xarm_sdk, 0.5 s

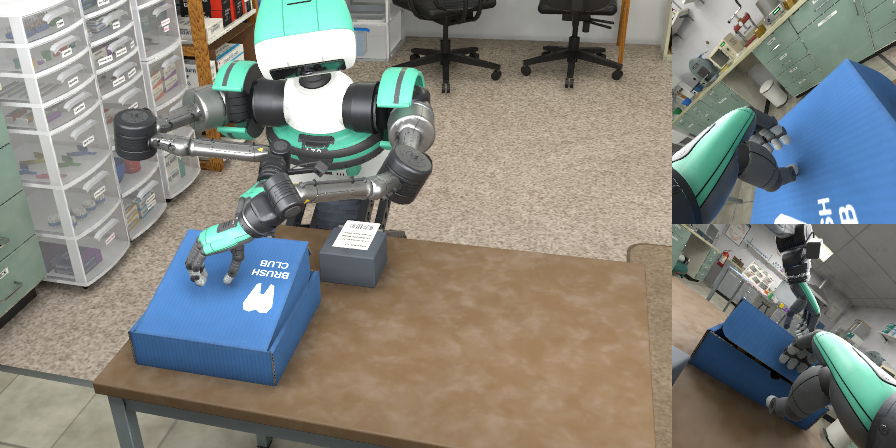R 520 0 102, 57 4 -82, 82 5 57, 49, tips 15 14 125, 21 79 125, 4 78 125, -13 79 121, -28 81 110. L 710 -20 135, 6 -20 -98, -25 95 -21, 29, tips 14 -25 124, 21 -69 125, 4 -69 125, -12 -70 121, -28 -72 109. Base. Camera 1814 587 926, -83 -27 -49, -29 96 -5
right.set_servo_cartesian([520.0, -0.4, 102.1, 145.0, -0.4, 93.6])
right.set_gripper_position(438)
right.move_thumb(15.0, 14.1, 124.6)
right.move_index(20.8, 78.8, 125.2)
right.move_middle(3.6, 78.1, 125.5)
right.move_ring(-12.6, 79.3, 121.2)
right.move_little(-27.8, 81.5, 109.5)
left.set_servo_cartesian([710.0, -19.9, 134.5, -168.0, 0.5, -165.2])
left.set_gripper_position(260)
left.move_thumb(14.1, -24.9, 124.5)
left.move_index(20.7, -69.5, 125.4)
left.move_middle(3.7, -69.2, 125.4)
left.move_ring(-12.1, -69.7, 121.1)
left.move_little(-27.7, -72.0, 109.4)
base.move(0.0, 0.0, 0.0)

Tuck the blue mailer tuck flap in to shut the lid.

right.set_servo_cartesian([522.6, -0.7, 101.1, 144.8, -0.5, 93.7])
right.set_gripper_position(454)
right.move_thumb(15.2, 13.9, 124.6)
right.move_index(20.8, 79.7, 125.2)
right.move_middle(3.6, 81.2, 125.5)
right.move_ring(-12.6, 79.4, 121.2)
right.move_little(-27.7, 81.6, 109.5)
left.set_servo_cartesian([714.1, -18.2, 135.5, -168.0, 0.4, -162.0])
left.set_gripper_position(278)
left.move_thumb(16.2, -23.4, 124.4)
left.move_index(21.0, -70.0, 125.2)
left.move_middle(3.7, -69.3, 125.4)
left.move_little(-27.7, -72.2, 109.4)
base.move(0.0, -0.1, 0.0)
